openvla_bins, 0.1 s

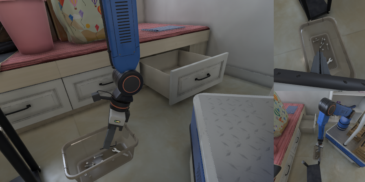R -115 207 562, -31 90 32, -12 -37 92, 2. Camera 557, -8 -87 -49

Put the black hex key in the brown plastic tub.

127 141 134 128 128 128 0
